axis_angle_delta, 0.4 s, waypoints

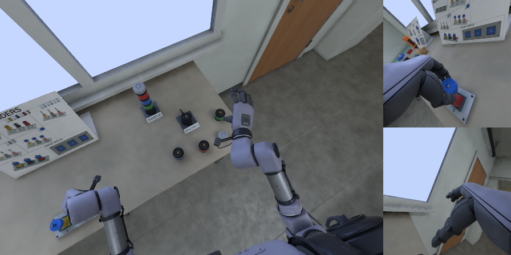R 456 -266 1124, 72 -12 -68, 57 -46 68, 96, tips 15 -12 123, 26 105 124, 5 106 125, -16 106 122, -40 102 103. L 336 378 976, 1 0 -100, -44 -90 0, 37, tips 14 -20 124, 23 -72 125, 5 -73 125, -12 -43 56, -28 -40 51. Base. Camera 213 -19 1685, 34 -12 -93, -34 -94 0

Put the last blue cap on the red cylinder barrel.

right position: 0.0 0.0 0.0; rotation: -0.51 -0.50 -0.70 0.1
left position: -2.9 1.1 -1.6; rotation: 0.03 0.09 1.00 5.5; gripper: 2.3; thumb: 0.2 -1.9 -0.4; index: -0.1 0.9 -0.2; middle: 0.0 0.9 -0.3; ring: 0.0 0.0 0.0; little: 0.0 0.1 0.1
base: 0.0 0.0 0.0
